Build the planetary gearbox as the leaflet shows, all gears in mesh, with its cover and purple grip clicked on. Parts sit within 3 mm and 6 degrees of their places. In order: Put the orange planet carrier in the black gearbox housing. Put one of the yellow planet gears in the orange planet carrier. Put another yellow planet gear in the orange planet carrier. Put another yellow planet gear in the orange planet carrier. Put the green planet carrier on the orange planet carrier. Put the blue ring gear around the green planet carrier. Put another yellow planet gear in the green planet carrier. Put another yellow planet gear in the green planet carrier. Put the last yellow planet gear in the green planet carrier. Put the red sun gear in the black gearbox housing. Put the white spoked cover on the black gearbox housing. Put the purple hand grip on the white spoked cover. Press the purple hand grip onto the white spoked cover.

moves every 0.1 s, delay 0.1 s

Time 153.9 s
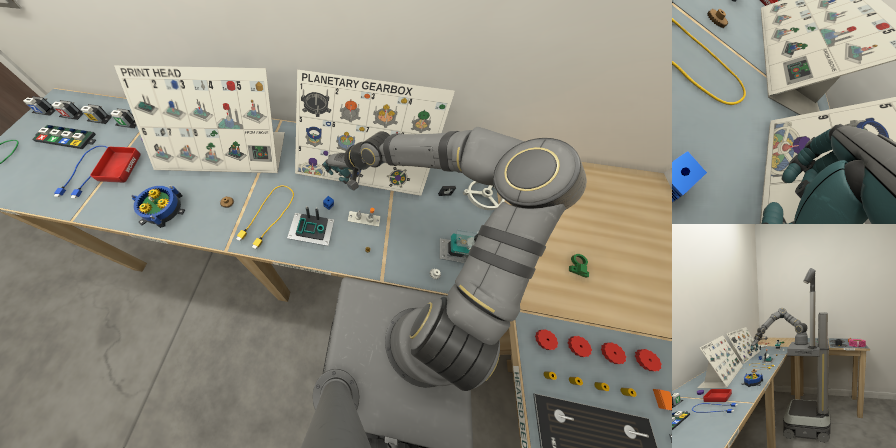C563 R499653370499600505421496561012t514522590i514557592m506537562e568568303

hold
R512498496500503500500t500498500i500502500
R525498492500507500500
R544497486499512500500
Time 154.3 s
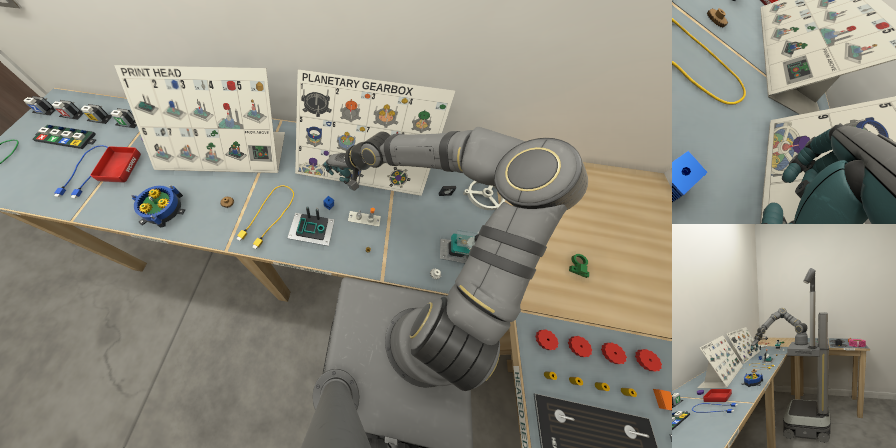C563 R500653369499600506421496562013t514521590i514558592m506537562e568568303

R557498482499515500500
R566498480498517500500
R569498479498518500500
R570497478498519500500
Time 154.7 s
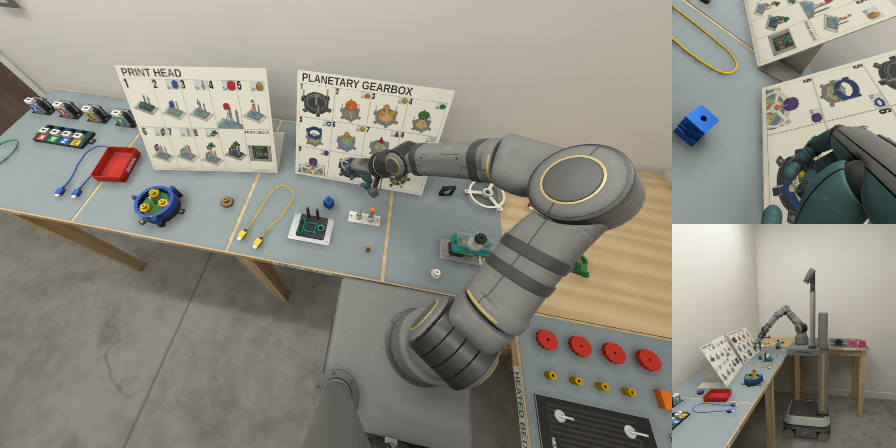C563 R518652364500600505432496574015t514520590i514559592m506537562e572561293

R571497478498519500500
R571497478498519500500
R571498480498519500500
R571498483498519500500
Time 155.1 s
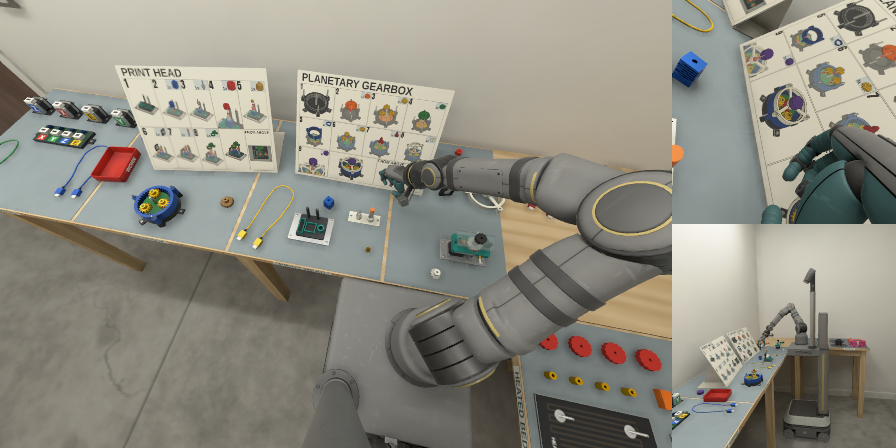C563 R540651357500600503449498586015t514520590i514559592m506537562e578556280

R572498487498519500500
R572498495498518500500
R572497505499518500500
R567497520499516500500
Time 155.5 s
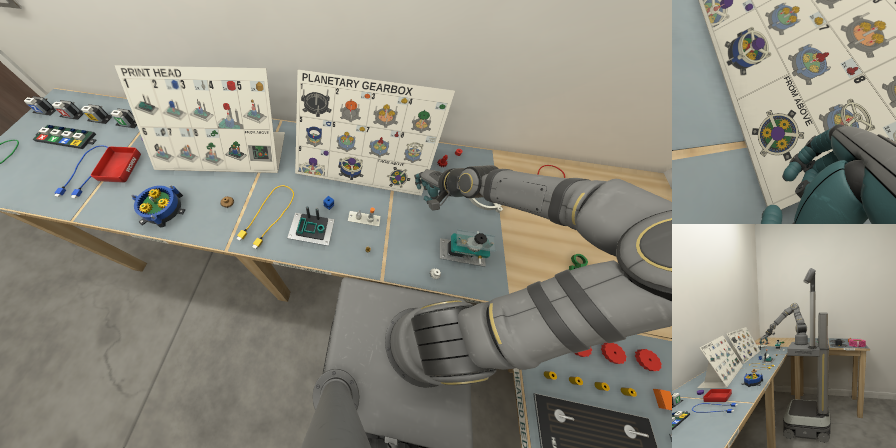C563 R563651354500600501468499595015t514520590i514559592m506537562e583556269

R561498534499514500500e518520512
R548499549499510500500
R537500560
R525500566500503500500
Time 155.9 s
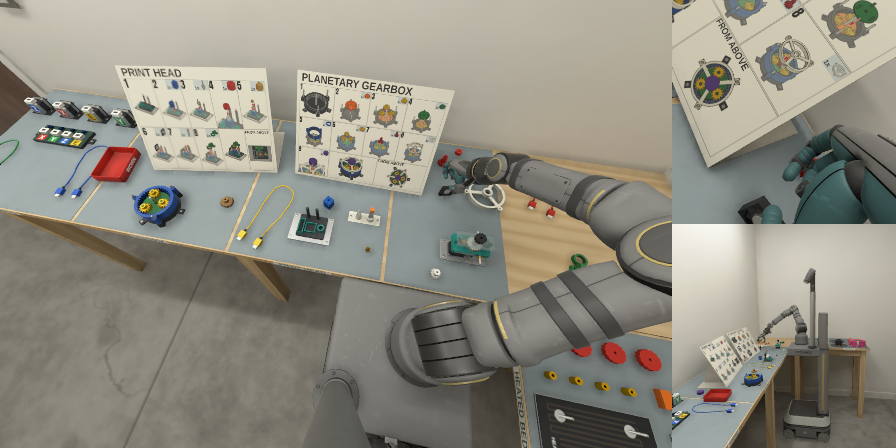C563 R583650367500600500483500599015t514520590i514559592m506537562e591564274

R518501569
R514502568
R512505565501500499500
R509510554
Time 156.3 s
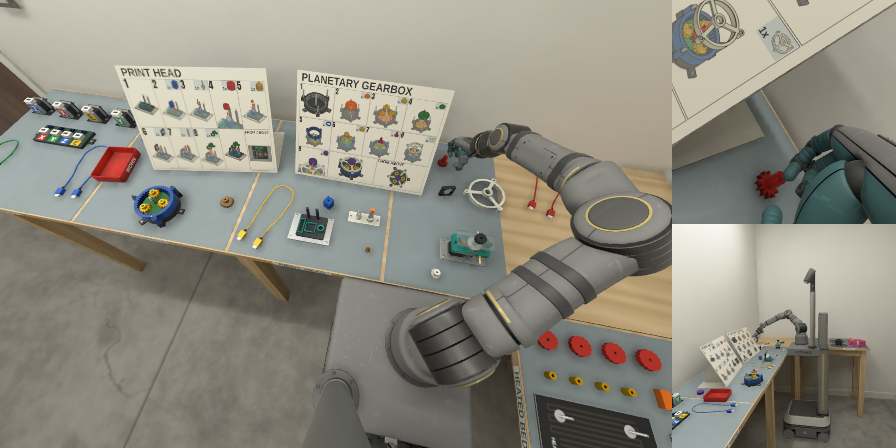C563 R589651388499600499484501599015t514520590i514559592m506537562e591577289

R506514540
R503512524
hold
hold
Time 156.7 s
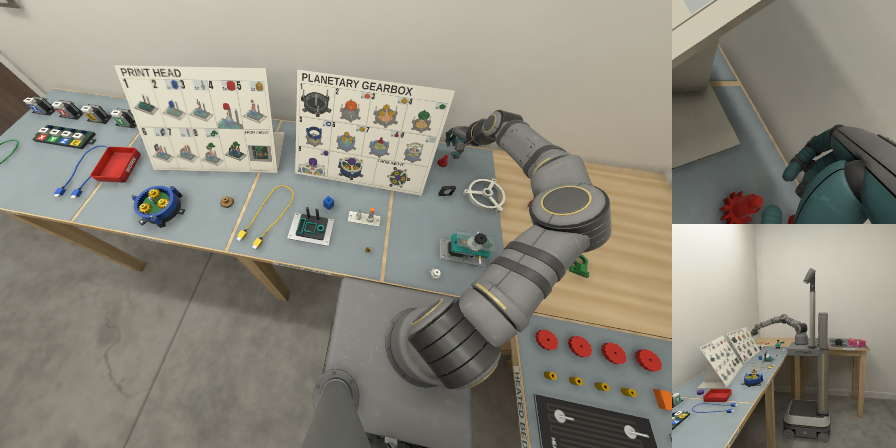C563 R591654398500600500484500599015t514520590i514559592m506537562e589585297

hold
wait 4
R499499499
hold
hold
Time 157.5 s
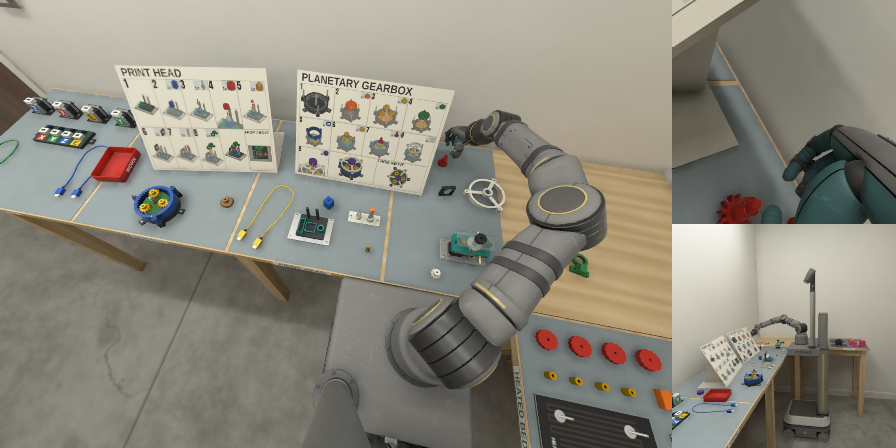C563 R590654399500600500484500599015t514520590i514559592m506537562e589586298

hold
hold
R501507500
R501514500
R501522500
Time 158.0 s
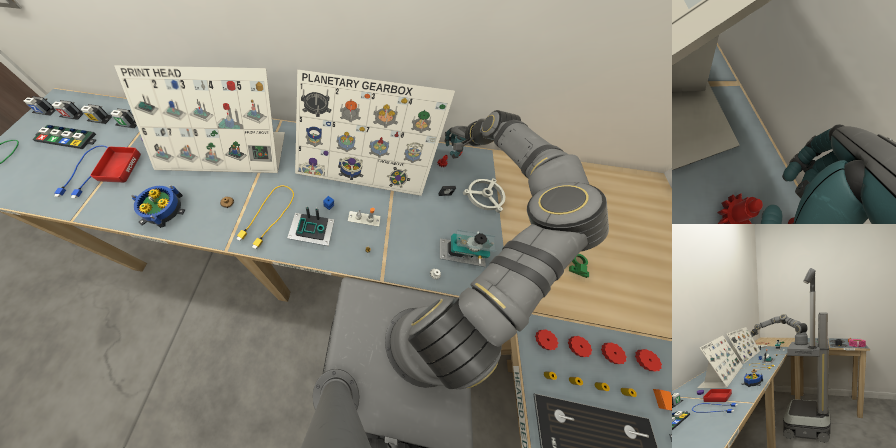C563 R590655398500600500484500599015t514520590i514559592m506537562e589586298

R500524501
R500524501
R500522500
R500515500
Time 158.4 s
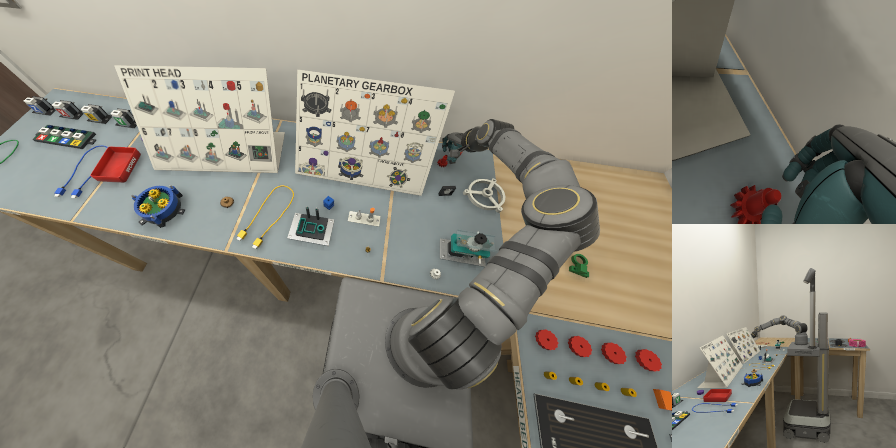C563 R590662399500600500484500599015t514520590i514559592m506537562e589590299

hold
hold
hold
hold
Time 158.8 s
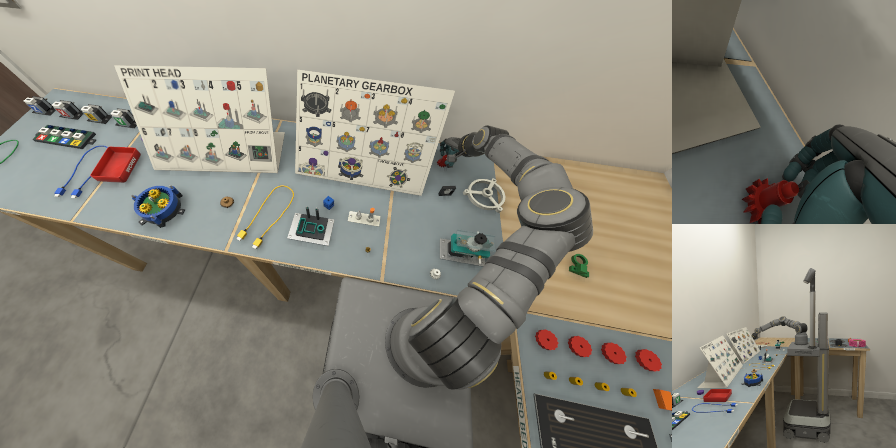C563 R590666399500600500484500599015t514520590i514559592m506537562e589592300

Rt500505500i500495500
hold
Ri500495500
Ri500495500
Rt500502500i501495500
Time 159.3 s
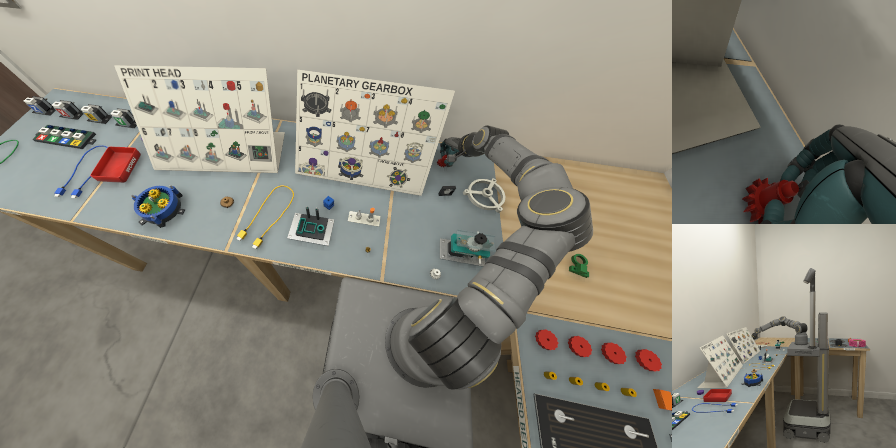C563 R590666399500600500484500599008t514524590i515554592m506537562e589591300

Rt500502500i501495500
Rt500503500
Rt500500499i500498499
Rt500502498i500496497m500500498
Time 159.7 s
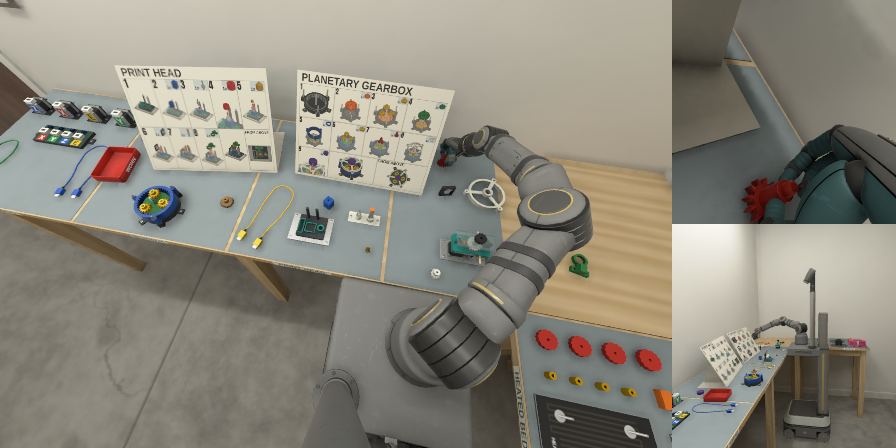C563 R590666399500600500484500599005t514526591i515550592m506537562e589591300

Rt501504498i501495497m500500497
R500494499i501496498
R500484499t501505498i501495498m500500497
R499470493e503481489
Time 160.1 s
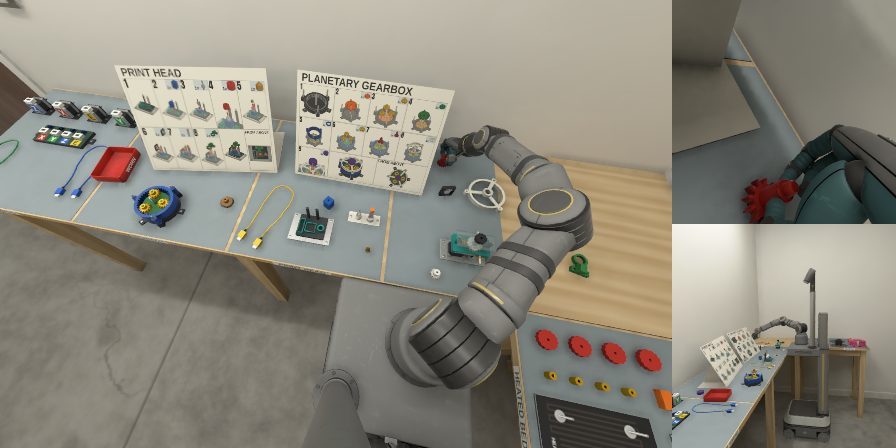C563 R590664398500600500484500599004t515526590i516549591m506537559e589591300

R497459482m500500497e505467479
R494456467i501494497e507456467
R491461453e506450457
R489473442m500500498e504451451
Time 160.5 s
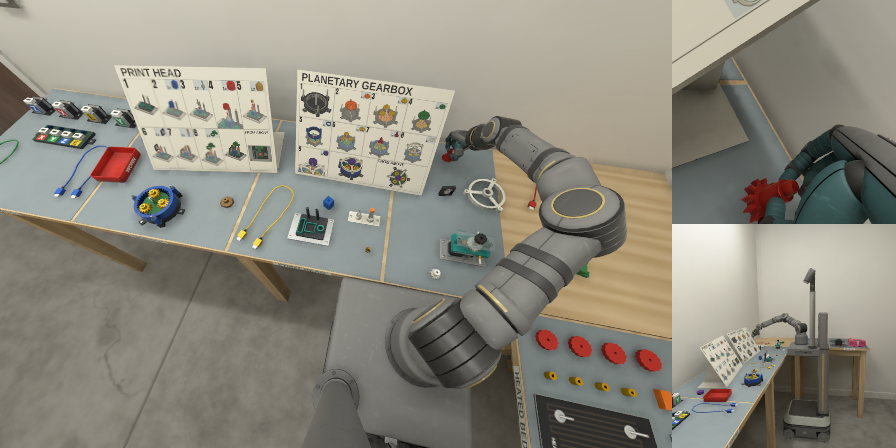C563 R589653393500600501484499599004t515526590i515549592m506537556e590583295

R487484435e500455448
R485491433e495459449
R480495433m500501498e489462451
R471494440e482464457
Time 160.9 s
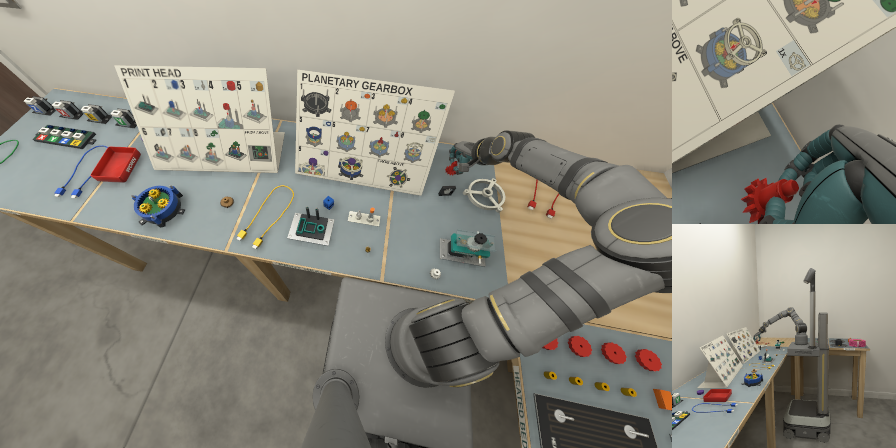C563 R584647370500600501484499599004t515526590i515549592m506537554e590564275

R460492449e473464466
R449488464e465465479
R441485480e458468493
R437483496e455473505
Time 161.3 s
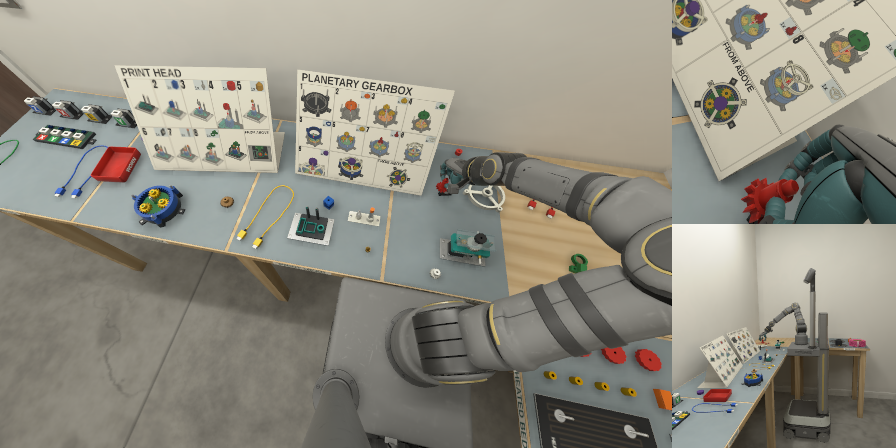C563 R573644357500600501484499599005t515526590i515549592m506538553e583555267

R436482509e456479513
R437481518e458485518
R438481524e462490521
R440480528e466495523
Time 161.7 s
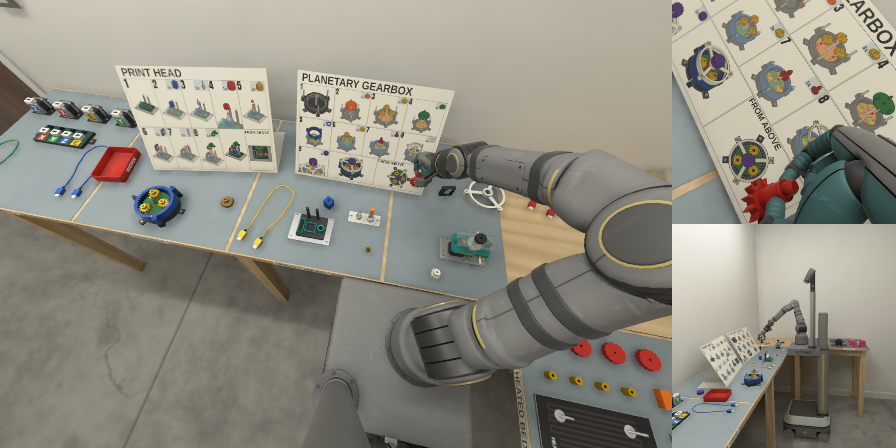C563 R553638359500600500484500599005t515526590i515549592m506538553e569547269

R440480530e471498524
R441480531e475502525
R442480531e479505526
R447482528e483507525
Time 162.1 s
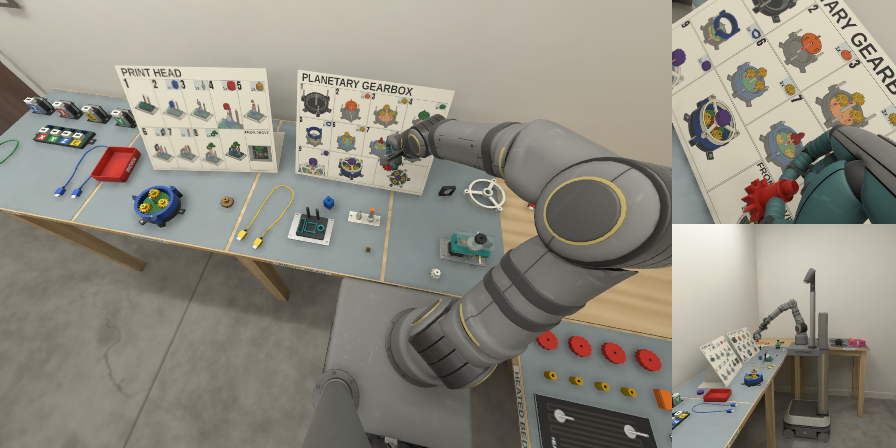C563 R533632369500600500484500599005t515526590i515549592m506538553e559546277

R455485523e487507522
R468489516
R482494509
hold
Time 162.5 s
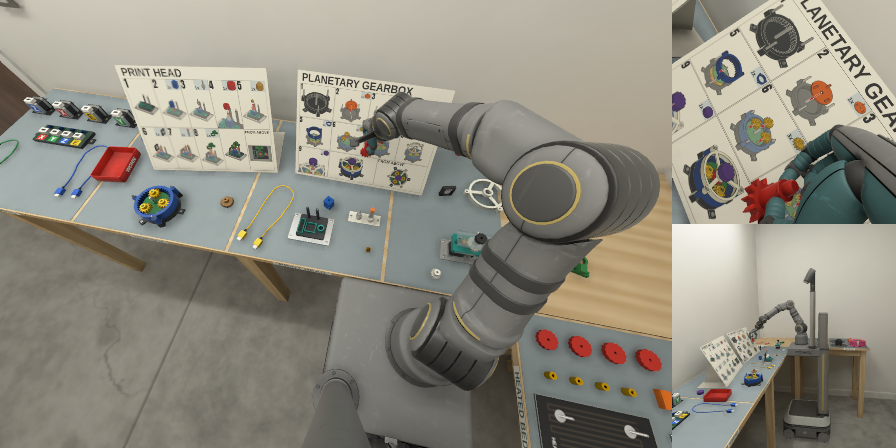C563 R519628376500600500484500599005t515526590i515549592m506538553e554548284

hold
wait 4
R502499500
hold
hold
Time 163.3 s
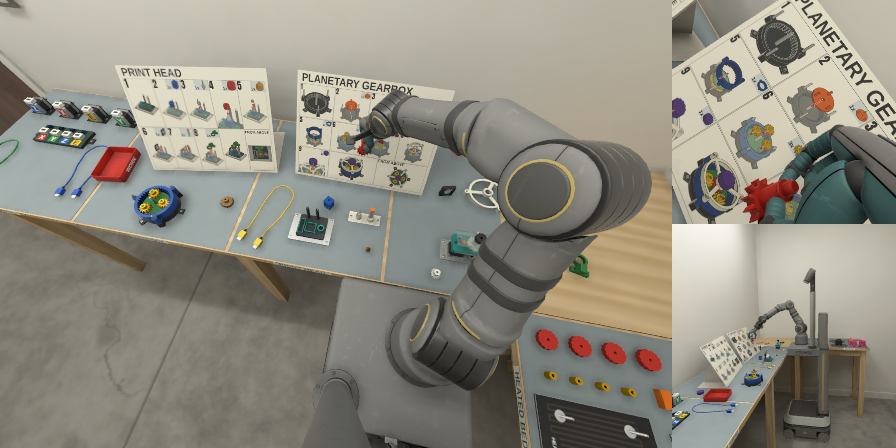C563 R518627376500600500484500599005t515526590i515549592m506538553e554548285

hold
hold
B499502500
B498508500
B495518500
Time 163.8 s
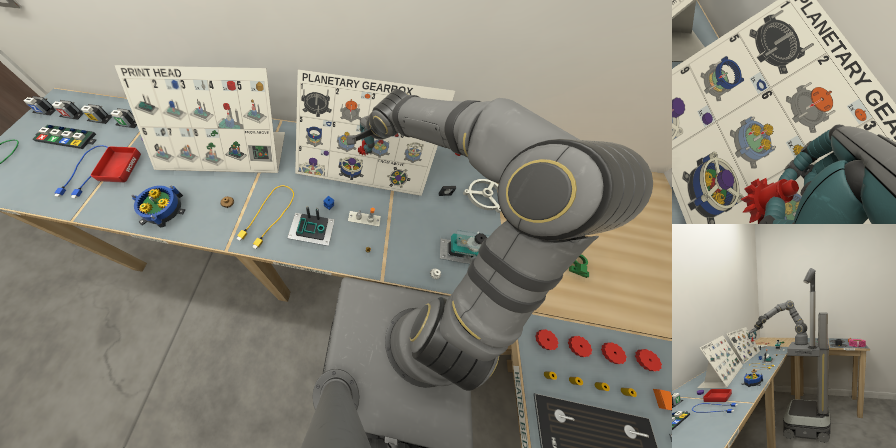C563 R518627376500600500484500599005t515526590i515549592m506538553e554548285

B492528500
R498500501 B489538499
B487546499
B486554499
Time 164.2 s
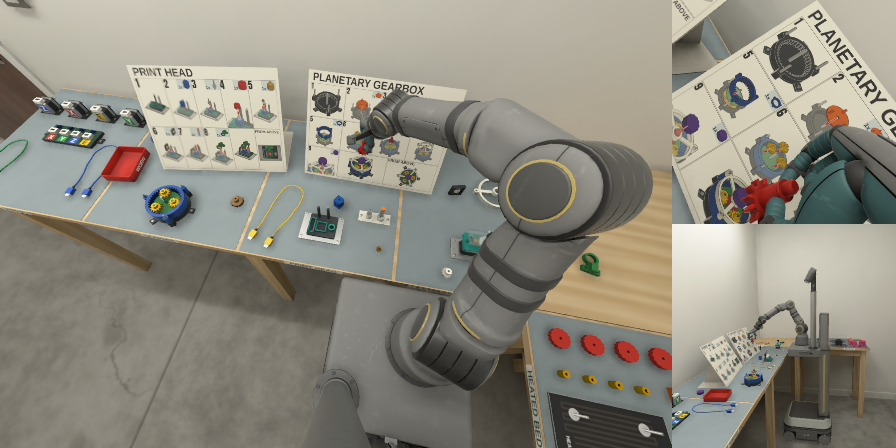C563 R518627376500600500484500599005t515526590i515549592m506538553e553548285

R499500500 B484560499
B482566499
B480570499
B480572499
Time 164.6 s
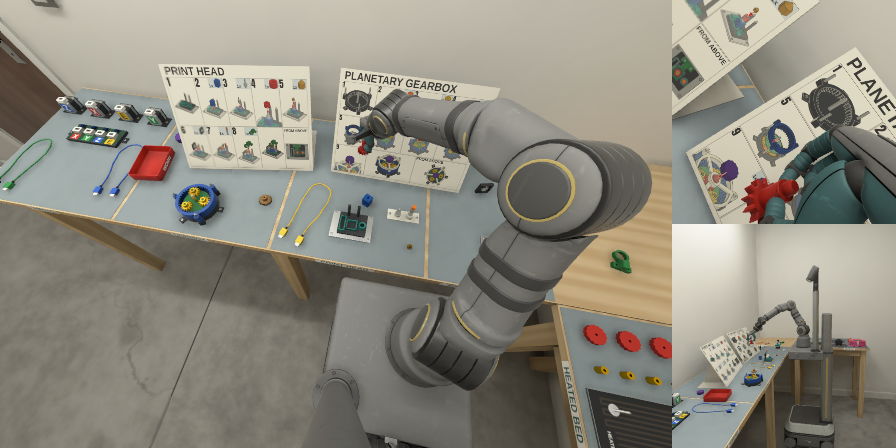C563 R518627376500600500484500599005t515526590i515549592m506538553e553548285

B480573499
B480573499
B480572499
B481568499
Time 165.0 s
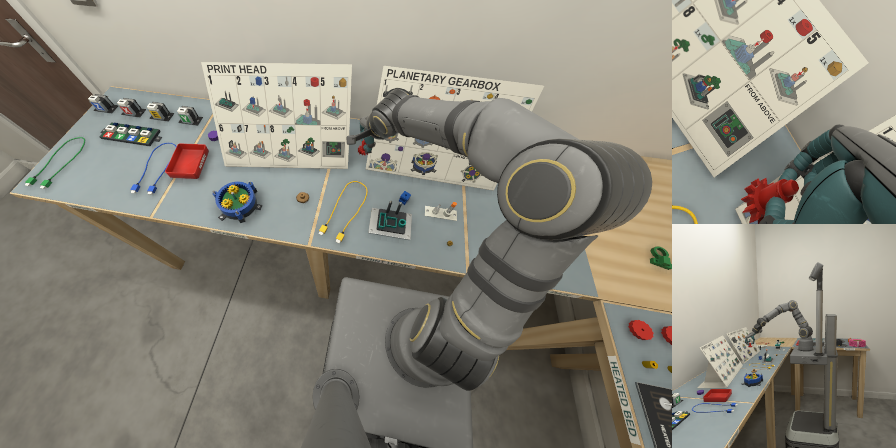C563 R518627376500600500484500599005t515526590i515549592m506538553e554548285

B483564499
B484558499
B486551499
B488542499
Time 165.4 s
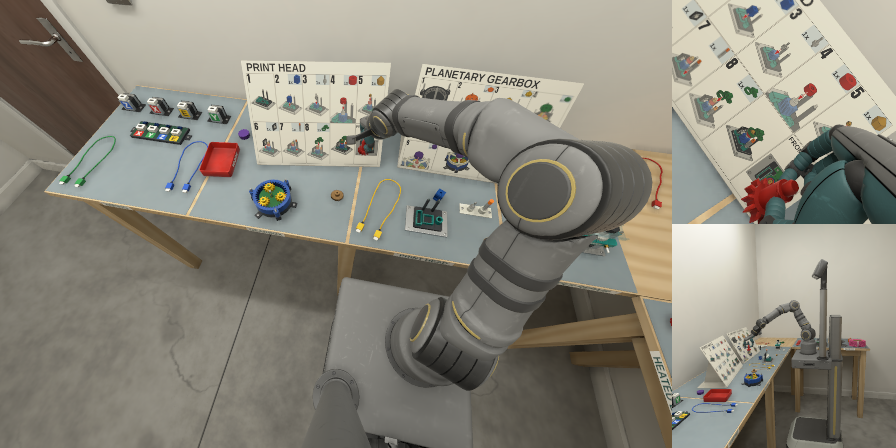C563 R519627376500600500484500599005t515526590i515549592m506538553e554548285

B491534499
B493525499
B496515500
hold
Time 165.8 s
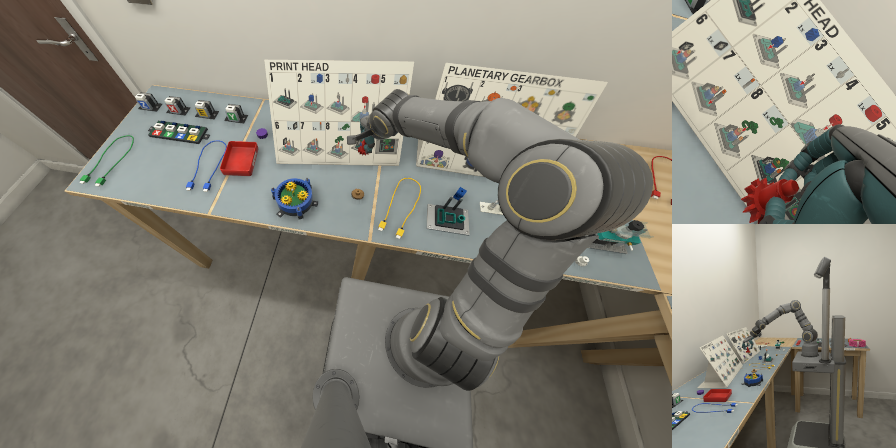C563 R519627376500600500484500599005t515526590i515549592m506538553e554548285

hold
hold
hold
hold
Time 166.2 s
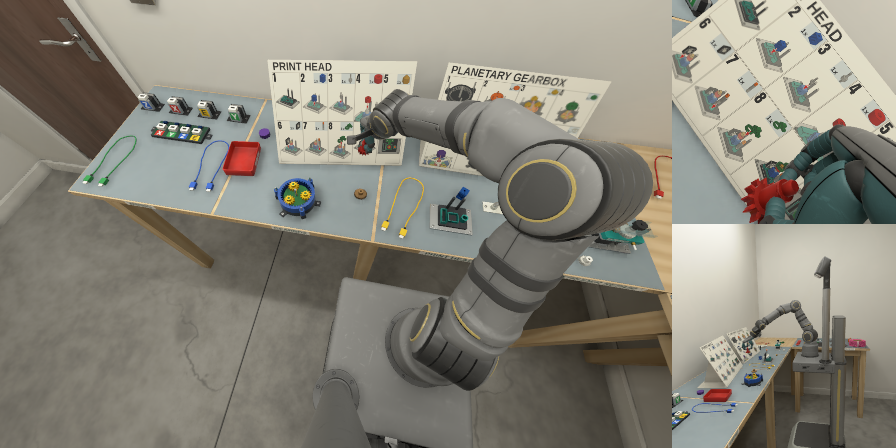C563 R519627376500600500484500599005t515526590i515549592m506538553e553548285

hold
hold
R490502497500497500500
R477506493500495500500
R460512487501491500500
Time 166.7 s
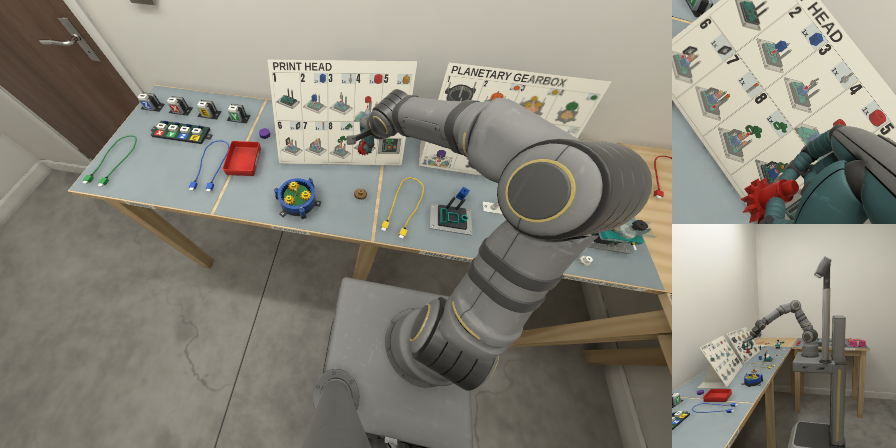C563 R518627376500600500484500599005t515526590i515549592m506538553e554548285

R448517483501488500500
R440519480501485501500
R437520480501484501500
R436520479501484501500
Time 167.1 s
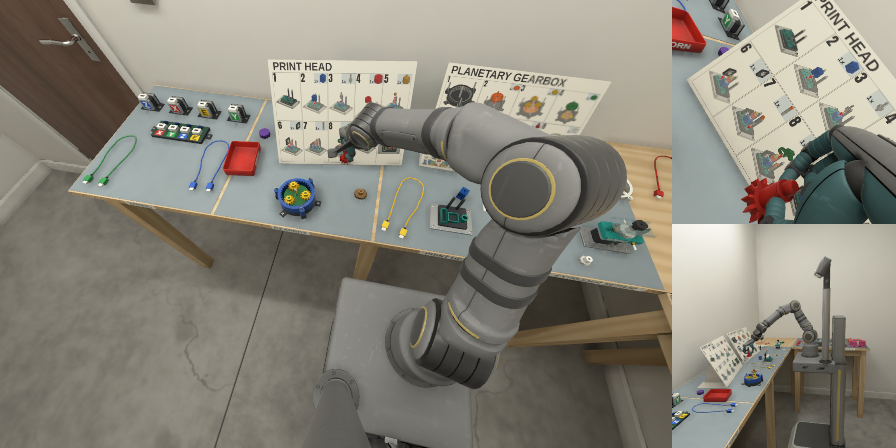C563 R503632372500600501473499596005t515526590i515549592m506538553e549549287

R435521479501485501500
R437522480501485501500
R441523481501486501500e474513517
R454524485501489501500e477513515
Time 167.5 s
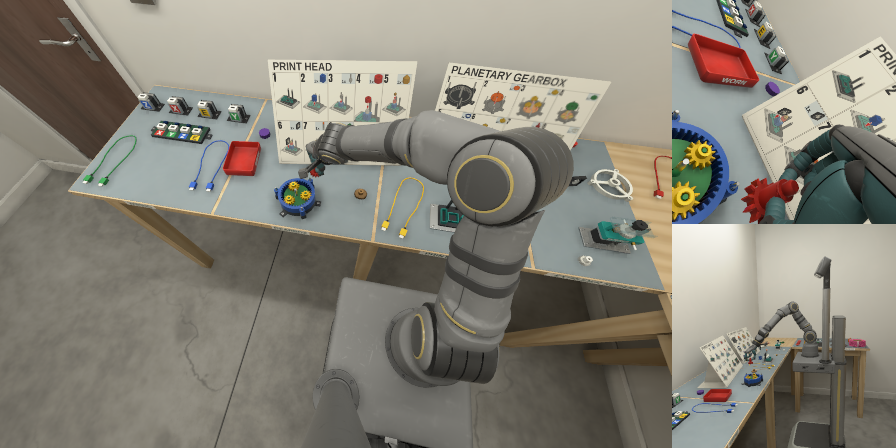C563 R483639365499600502456498590005t515526590i515549592m506538553e542551292

R468524489501492500500e480511512
R483517494
R493510497
hold
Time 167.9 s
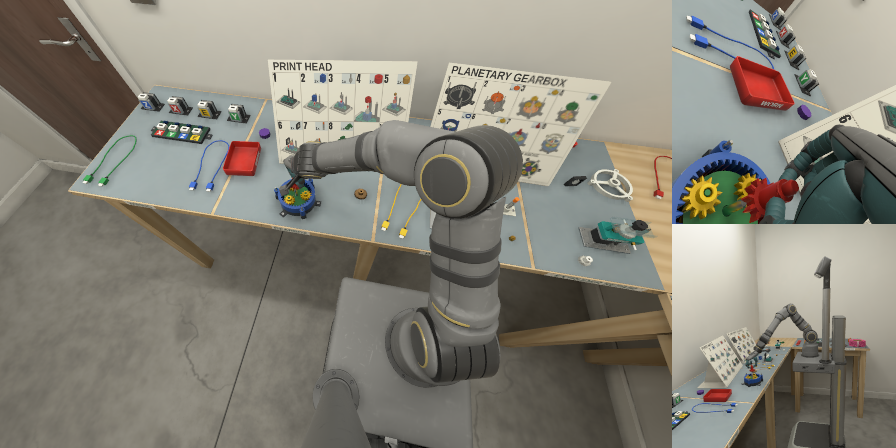C563 R469647361499600503447497585005t515526590i515549592m506538553e534556296

hold
R501499500500500501500
hold
hold
